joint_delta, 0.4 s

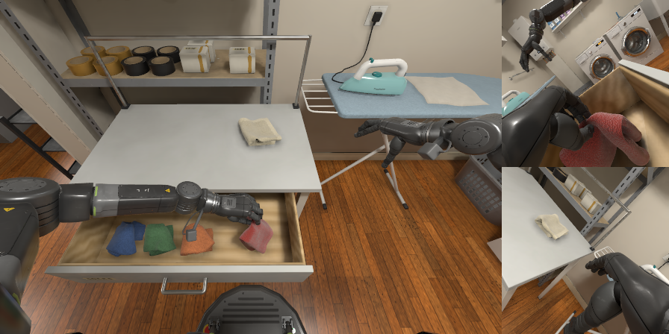R joints 46 79 -45 106 88 -40 -7, 495 -357 974, 22 12 -97, 86 46 25, 96, tips 16 -12 123, 21 104 125, 4 106 125, -13 107 121, -28 104 103. L joints 66 39 -107 98 -21 20 74, 352 -7 786, 0 -48 -88, 1 88 -48, 7, tips 16 -39 122, 20 -61 125, 4 -61 125, -12 -56 122, -28 -57 109. Torso joints 301. Base. Head 0 49. Camera 86 -2 1386, 63 0 -77, 0 -100 0

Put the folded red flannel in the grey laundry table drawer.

R500500500500500500500500t500500500i500502500m500500500r500500500l500501500 L466524517469500542464493t501490497i500510497m500504498r500500500l500500500 B500500500
